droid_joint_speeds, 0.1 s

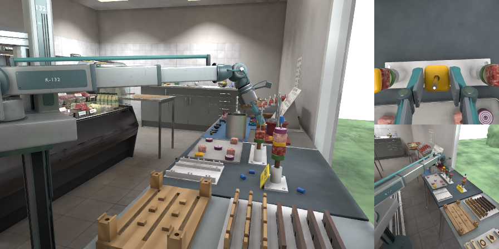R joints -63 94 213 213 -17 -68 -145, 554 844 980, 43 25 -87, 50 -87 0, 34. Torso joints 632. Base. Camera 1110 -117 1167, -71 67 -20, 68 73 3

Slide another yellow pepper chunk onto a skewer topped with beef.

[0.00, 0.00, 0.000, 0.000, 0.00, 0.00, 0.00, 0.51, 0.000, 0.000, 0.000, 0.00]
